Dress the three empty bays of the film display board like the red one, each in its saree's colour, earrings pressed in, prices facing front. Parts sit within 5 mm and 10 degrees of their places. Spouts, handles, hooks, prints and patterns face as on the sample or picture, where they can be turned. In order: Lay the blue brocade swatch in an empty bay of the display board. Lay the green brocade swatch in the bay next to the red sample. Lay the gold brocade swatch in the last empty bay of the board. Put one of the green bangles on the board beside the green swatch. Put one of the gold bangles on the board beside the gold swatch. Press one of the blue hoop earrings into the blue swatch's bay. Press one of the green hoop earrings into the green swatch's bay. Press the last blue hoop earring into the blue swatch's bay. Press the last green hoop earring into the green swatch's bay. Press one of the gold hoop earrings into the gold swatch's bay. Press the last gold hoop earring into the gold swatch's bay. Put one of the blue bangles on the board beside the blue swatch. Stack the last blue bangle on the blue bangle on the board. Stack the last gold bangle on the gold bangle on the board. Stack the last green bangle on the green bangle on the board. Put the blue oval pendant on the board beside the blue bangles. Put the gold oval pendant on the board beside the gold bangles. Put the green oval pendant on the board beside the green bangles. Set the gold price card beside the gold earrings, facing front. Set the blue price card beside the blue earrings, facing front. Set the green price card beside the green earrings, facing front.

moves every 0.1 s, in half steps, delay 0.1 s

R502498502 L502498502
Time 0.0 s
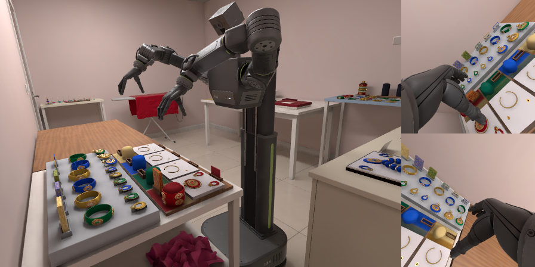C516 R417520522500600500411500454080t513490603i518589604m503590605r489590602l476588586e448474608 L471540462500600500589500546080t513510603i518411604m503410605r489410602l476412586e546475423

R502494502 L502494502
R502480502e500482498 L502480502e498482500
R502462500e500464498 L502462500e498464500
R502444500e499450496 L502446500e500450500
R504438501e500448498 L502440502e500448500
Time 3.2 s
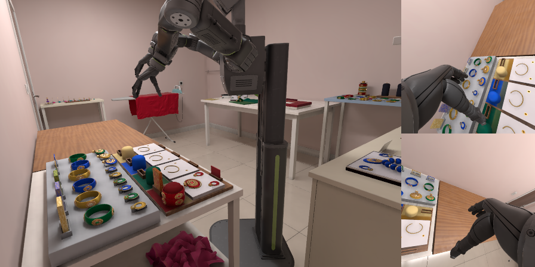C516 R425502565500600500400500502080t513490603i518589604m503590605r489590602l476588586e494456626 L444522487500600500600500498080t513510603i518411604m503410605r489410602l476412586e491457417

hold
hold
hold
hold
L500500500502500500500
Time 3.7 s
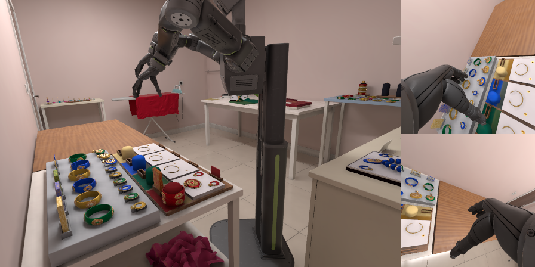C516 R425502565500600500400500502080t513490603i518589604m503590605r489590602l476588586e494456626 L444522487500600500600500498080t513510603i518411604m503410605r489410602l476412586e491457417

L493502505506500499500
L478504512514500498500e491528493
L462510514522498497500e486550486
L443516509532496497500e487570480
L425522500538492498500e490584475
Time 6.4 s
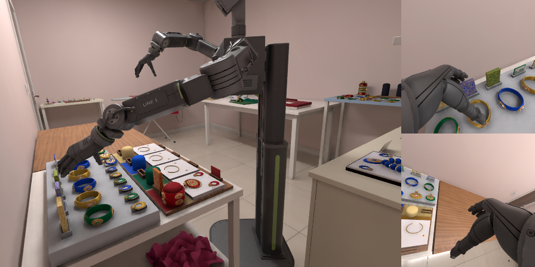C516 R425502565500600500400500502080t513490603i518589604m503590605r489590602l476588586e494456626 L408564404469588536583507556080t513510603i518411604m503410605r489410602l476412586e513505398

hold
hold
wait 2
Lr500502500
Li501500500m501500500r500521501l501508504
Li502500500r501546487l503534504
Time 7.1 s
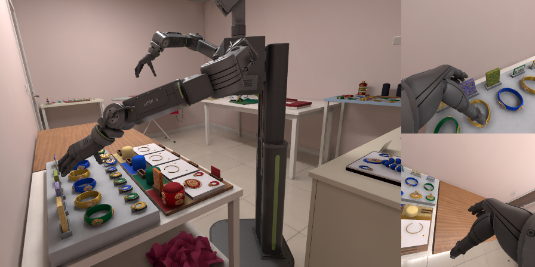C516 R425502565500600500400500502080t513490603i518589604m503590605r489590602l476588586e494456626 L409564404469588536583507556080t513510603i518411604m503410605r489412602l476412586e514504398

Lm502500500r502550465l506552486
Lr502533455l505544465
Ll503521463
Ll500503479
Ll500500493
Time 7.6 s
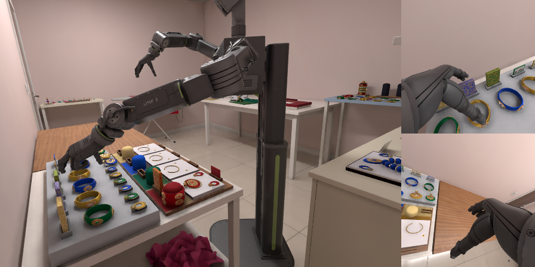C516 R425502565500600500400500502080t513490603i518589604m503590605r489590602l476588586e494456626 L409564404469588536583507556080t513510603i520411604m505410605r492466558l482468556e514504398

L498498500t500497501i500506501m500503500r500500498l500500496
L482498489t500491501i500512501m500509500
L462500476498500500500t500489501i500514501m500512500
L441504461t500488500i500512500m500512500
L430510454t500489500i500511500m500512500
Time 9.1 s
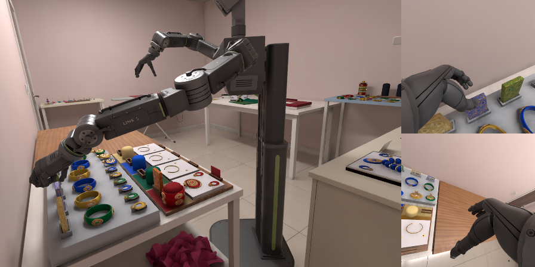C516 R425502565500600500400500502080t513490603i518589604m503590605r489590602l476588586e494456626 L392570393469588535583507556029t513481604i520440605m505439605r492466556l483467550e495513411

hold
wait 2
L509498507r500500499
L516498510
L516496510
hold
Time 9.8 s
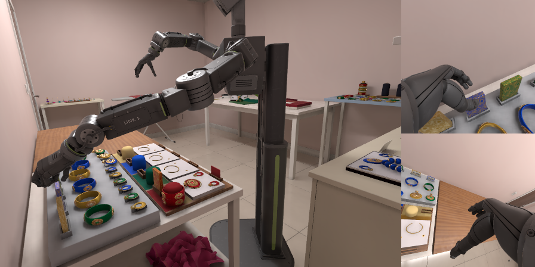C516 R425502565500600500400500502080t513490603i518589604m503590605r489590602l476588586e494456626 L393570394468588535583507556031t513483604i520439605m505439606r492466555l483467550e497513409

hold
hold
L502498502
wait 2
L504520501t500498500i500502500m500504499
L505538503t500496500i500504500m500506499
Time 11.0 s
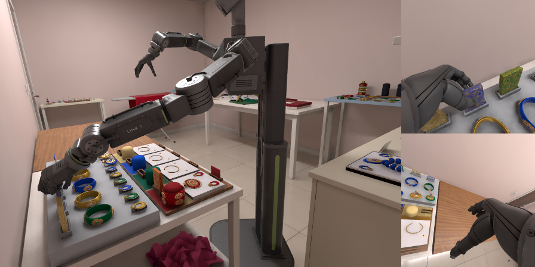C516 R425502565500600500400500502080t513490603i518589604m503590605r489590602l476588586e494456626 L394577394469588535583507556018t513477604i520445605m505447605r492466555l483467550e495517412

Li500504500m500504500
Lt500496500i500504500m500505500
Lt500496500i500504500m500505500
Lt500498500i500504500m500501500
Lt500501500i500505500m500499500
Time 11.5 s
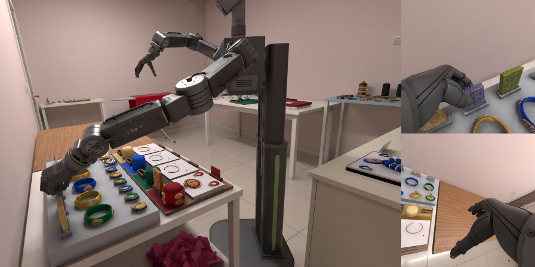C516 R425502565500600500400500502080t513490603i518589604m503590605r489590602l476588586e494456626 L394577394469588535583507556009t513474605i520451605m505452606r492466555l483467550e495517412

Lt500498499i500501500m500502499
Lt500491498i499502499m500505498r500500499l500500499
Lt501484496i499504498m499508497r500500497l500500498
Lt501483494i499506497
Lt501485495i499507497m499508496l501500498
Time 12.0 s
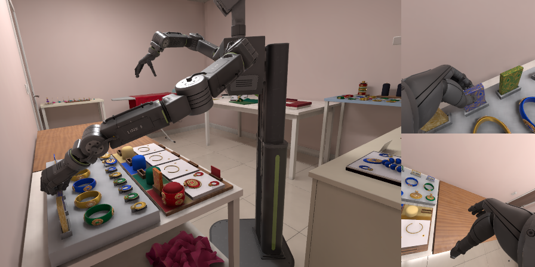C516 R425502565500600500400500502080t513490603i518589604m503590605r489590602l476588586e494456626 L394577394469588535583507556007t513472604i520452605m505452605r492466554l482467549e495517412

Lt501485495i499508497m500509496r500500498l501500498
L502494502r500500498
L502484502r500500498l500500498
L502470502
L505450503i498507498r500500498l500500498
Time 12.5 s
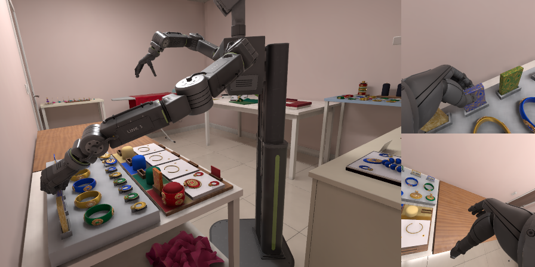C516 R425502565500600500400500502080t513490603i518589604m503590605r489590602l476588586e494456626 L394576394469588535583507556007t513472604i520452605m506453605r492466551l483467546e496516411

L506428509
L508408523
L511404547r500499498l500499499e531446463
L516420576
L522446602
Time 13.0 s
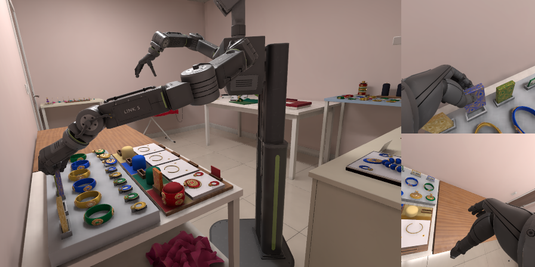C516 R425502565500600500400500502080t513490603i518589604m503590605r489590602l476588586e494456626 L395559399468588535582507556007t513472604i520452606m506453606r492466548l482467544e502506404

L525478620
L524500628
L525512630t502485495i499507497r499499499l500499499
L525514630
L525514630
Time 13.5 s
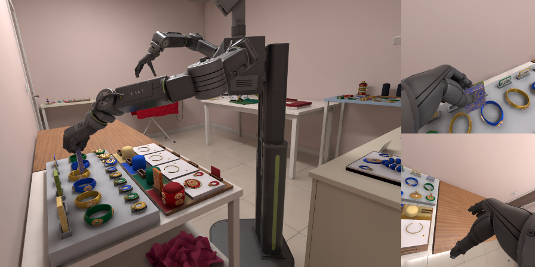C516 R425502565500600500400500502080t513490603i518589604m503590605r489590602l476588586e494456626 L399556425468588535582507556007t513472604i520453605m506453605r492465547l482466543e504507403

L525514630e475526522
L525514630e470528527
L525516630e467532534
L526516627e464538540
L524514628e461540547
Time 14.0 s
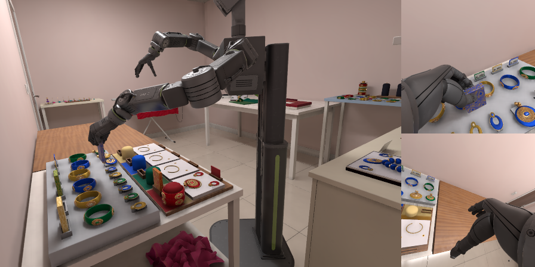C516 R425502565500600500400500502080t513490603i518589604m503590605r489590602l476588586e494455626 L404560454468588535582507556007t514472605i520452605m506453605r491465547l482465543e498514409

L524514628e458542553
L524514628e455542560
L526516627e456542568
L526518624e457540572
L524524614e463540573
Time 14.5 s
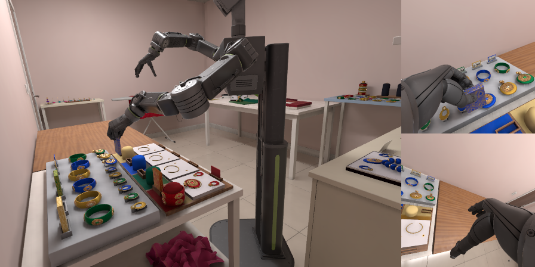C516 R425502565500600500400500502080t513490603i518589604m503590605r489590602l476588586e494455626 L409564482469588535583507556007t514472605i520452605m506453605r491465547l482465543e489523422

L519534592e472538565
L513548559e487534549
L506554525e498526529
L503546506
L502532500
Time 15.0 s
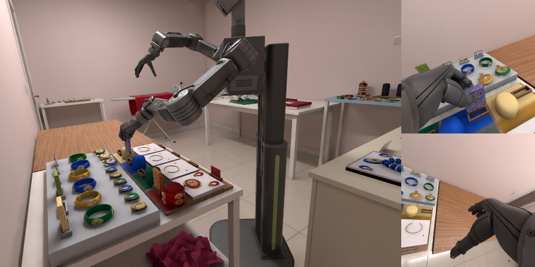C516 R425502565500600500400500502080t513490603i518589604m503590605r489590602l476588586e494456626 L411573497469588535583507556007t514472605i520452605m506453605r491465547l482465543e486530431

hold
hold
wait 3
L502500498
L501500496
hold
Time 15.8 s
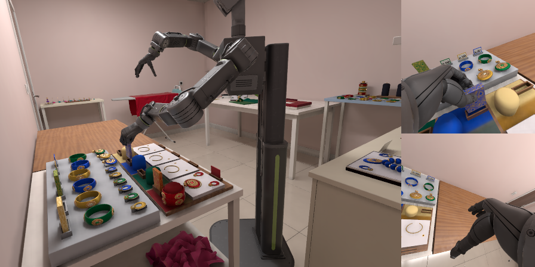C516 R425502565500600500400500502080t513490603i518589604m503590605r489590602l476588586e494456626 L411576497469588535583507556007t514472605i520452605m506453605r491465547l482465543e486531432

hold
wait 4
L502502498500500498500
L501508496499500494500
L501522496
L502532498
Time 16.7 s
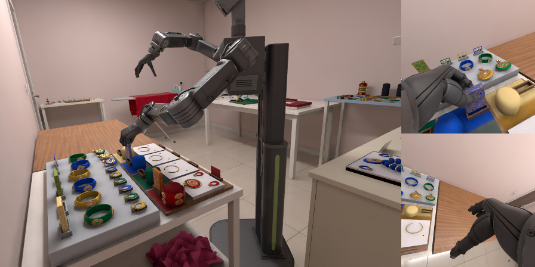C516 R425502565500600500400500502080t513490603i518589604m503590605r489590602l476588586e494456626 L411577496470589535583506556007t514472605i520452605m506453605r491465547l482465543e486531432

L502536500
L502528500
L502516500
hold
hold
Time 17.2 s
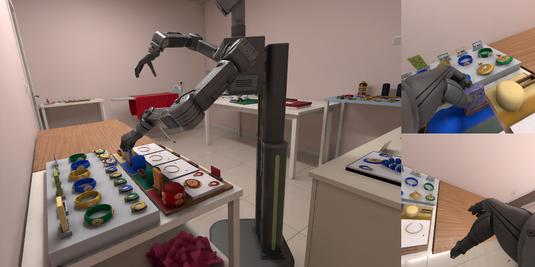C516 R425502565500600500400500502080t513490603i518589604m503590605r489590602l476588586e494456626 L411583496471589535583505556007t514472605i520452605m506453605r491465547l482465543e487533433

hold
L502500500t501488496i499505498m499507496r500499500
L502502500t500496499i500502499m499502499
Lt500501500i500499500m500499500r500501500
Lt500501500i500499500r500501500
Lt500502500i500498500m501498500
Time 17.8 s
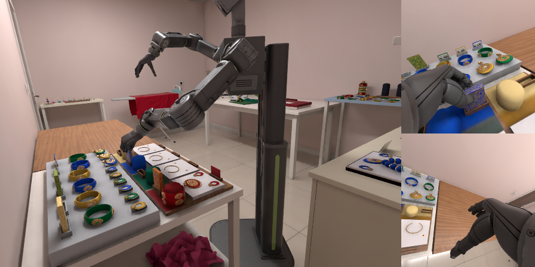C516 R425502565500600500400500502080t513490603i518589604m503590605r489590602l476588586e494456626 L411584496471589535583505556010t514474605i520451605m506452606r491465547l482465543e487533433

L502496498t500502500i500498500m500498500
L502484498t500505500i500494500m500493500r500500501l500500501
L502468500t499509500i500489500m500488500r500500503l501502502
L502448500t499506500m499490500r500501503l500501504e488476490
L499434494r500501506l500501503
L486436460
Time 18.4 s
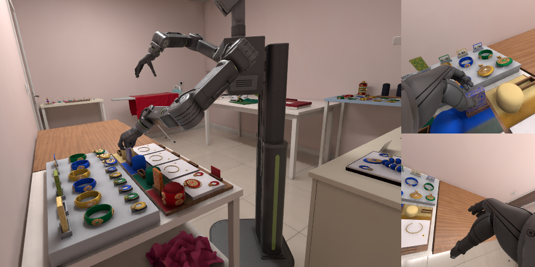C516 R425502565500600500400500502080t513490603i518589604m503590605r489590602l476588586e494455626 L411578496471589535583505556029t513482605i520440605m506440606r492466550l482467546e486530431

L472448423l500500501
L461462395r500500502l500500501
L455472382e519456442
L454478376500500502500r500500501l501500501e520458448
L452480374l501500501e519460454
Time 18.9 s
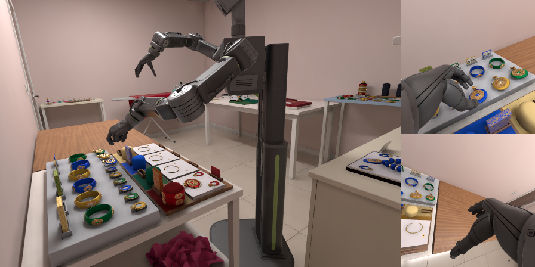C516 R425502565500600500400500502080t513490603i518589604m503590605r489590602l476588586e494456626 L404568477471589535583505556031t513483605i520439605m505439606r492467555l481467548e490521420

L452484376501500504500l500500501e518468463
L452488376l500500502e514472472
L454492376e509476480
L454494376e502476488
L454496376
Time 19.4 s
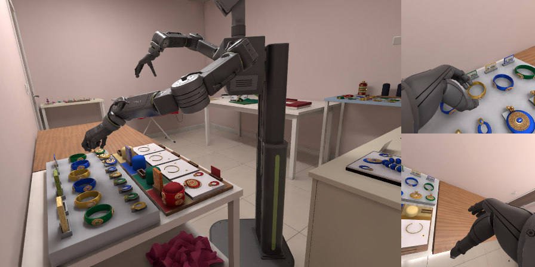C516 R425502565500600500400500502080t513490603i518589604m503590605r489590602l476588586e494455626 L393566450470589535583506555031t513483605i520439605m505439606r492466555l482467550e493514413

L454498378500498502500
L455498384
L458500391501500504500
L465504408
L472510427
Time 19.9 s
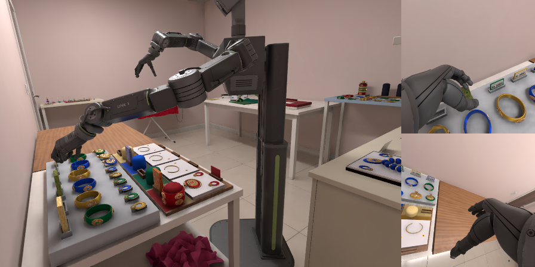C516 R425502565500600500400500502080t513490603i518589604m503590605r489590602l476588586e494455626 L383566423469588536583506555031t513483605i520439605m505439606r492466555l482467550e489512416

L485518456
L493520479
L499514494
hold
hold
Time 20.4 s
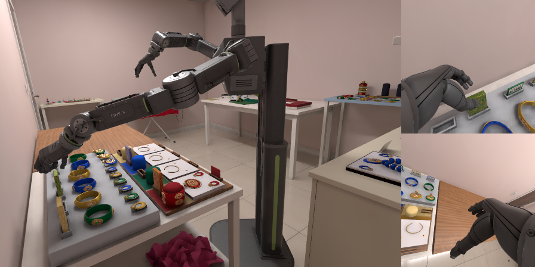C516 R425502565500600500400500502080t513490603i518589604m503590605r489590602l476588586e494455626 L379570415468588536583507556031t513483605i520439605m505439606r492466555l482467550e485514420

L505500503
hold
hold
hold
L505496505
hold
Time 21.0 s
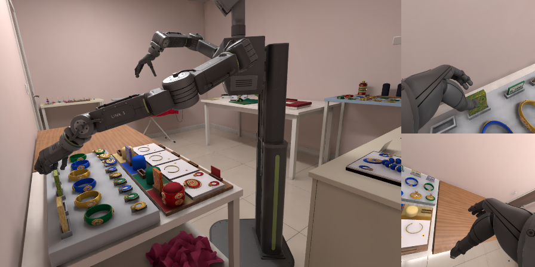C516 R425502565500600500400500502080t513490603i518589604m503590605r489590602l476588586e494455626 L379570415469588536583507556031t513483605i520439605m505439606r492466555l482467550e485514420

hold
hold
hold
L503498504
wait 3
L503518504t500496500i499503500m500504500
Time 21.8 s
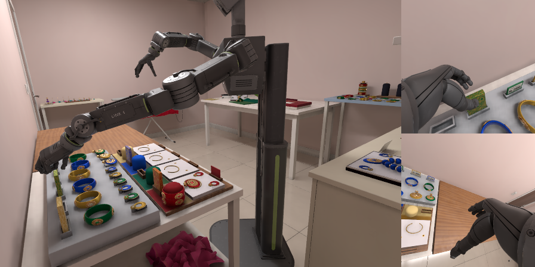C516 R425502565500600500400500502080t513490603i518589604m503590605r489590602l476588586e494455626 L379570416469588536583507556031t513483605i520439605m505439606r492466555l482467550e485514420

L503536506t500494500i499505500m500506500
L503540506500498500500
L503526504t500495500i500505500m500506500
L503512504t500495500i500505500m500506500
Lt500495500i500505500m500506500
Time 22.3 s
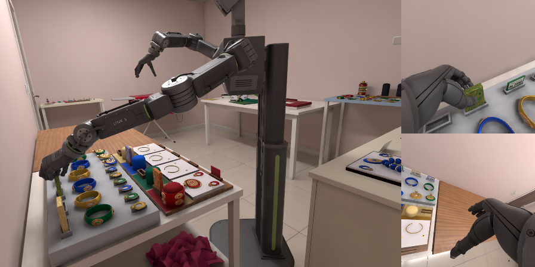C516 R425502565500600500400500502080t513490603i518589604m503590605r489590602l476588586e494455626 L379577416468588536582507556016t513475605i520446605m505447606r492466555l482467550e484517424

Lt500495500i500505500m500506500
L504498501t500495500i500505500m500506500
Lt500499500i500505500m500501499
Lt500497499i500503500m500503499
L502496502t500491497i500502499m500505497
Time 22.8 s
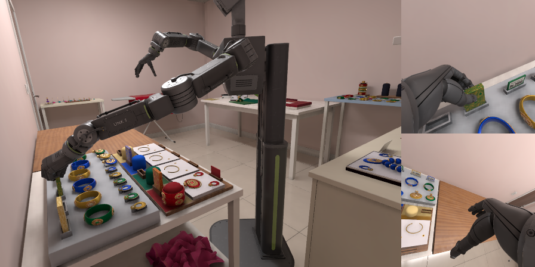C516 R425502565500600500400500502080t513490603i518589604m503590605r489590602l476588586e494455626 L379577416468588536582507556009t513473605i520451606m505451606r492466555l482467550e483517424

L502488502t501485495i499504498m499508497r500500498l500500498
L502476502t501481494i499507497m499509496l501500498
L504454501t501483494r500500497
L509438507l501500498e515466465
L535440527i498507497r500500498
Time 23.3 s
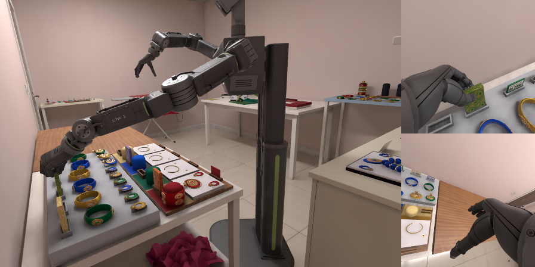C516 R425502565500600500400500502080t513490603i518589604m503590605r489590602l476588586e494455626 L379570416468588535582507556007t513471605i520451605m505452606r492466552l483467548e485514420

L565458552r500500498l500500498
L590476571
L599490577r500500498l500500498
L600496581
L598500582r500500498l500499498
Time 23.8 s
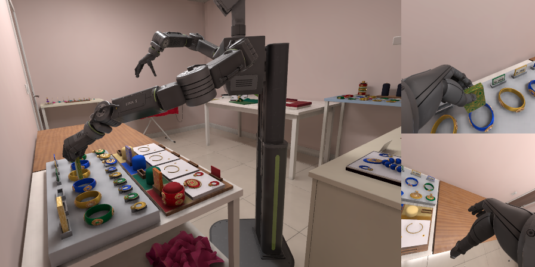C516 R425502565500600500400500502080t513490603i518589604m503590605r489590602l476588586e494455626 L396565430468588535582508557007t513471605i519451605m505452606r492467550l482467545e500510406

L598502582
L600504581
L600504581
L600504581502500500500r500499499l500499499e526500488
L598504582
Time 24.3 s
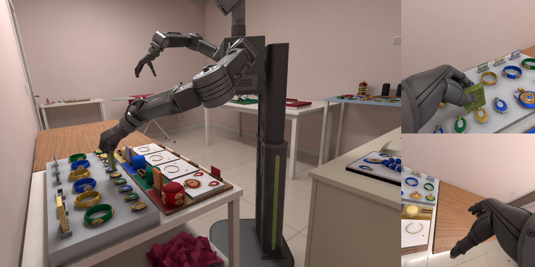C516 R425502565500600500400500502080t513490603i518589604m503590605r489590602l476588586e494455626 L417566448467588535582508557007t513471605i519451605m505452606r492467548l482466544e510511401

L598506580
L588512571500500498500
L574522559r500499500
L549536541
L525548520
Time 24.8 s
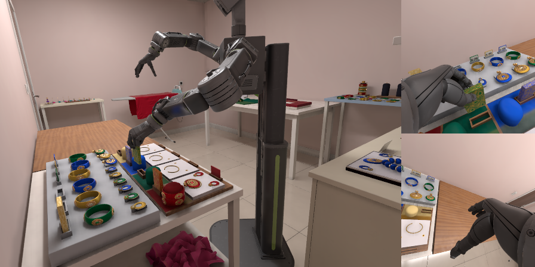C516 R425502565500600500400500502080t513490603i518589604m503590605r489590602l476588586e494455626 L434569462468588535582507557007t513471605i519451605m505452606r492465548l482465543e512514402

L509544507
L502534502r499499499
hold
L502506500
hold
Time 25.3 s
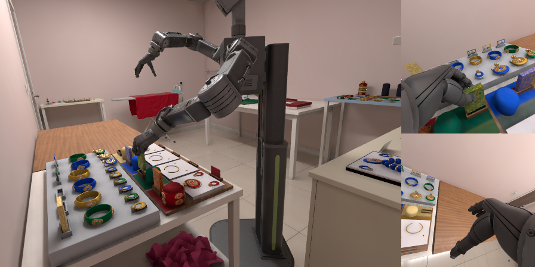C516 R425502565500600500400500502080t513490603i518589604m503590605r489590602l476588586e494455626 L435576463468588535582507557007t513471605i519451605m505452606r491464547l482465543e512518403

hold
hold
hold
hold
L500498500
hold
hold
L502500500
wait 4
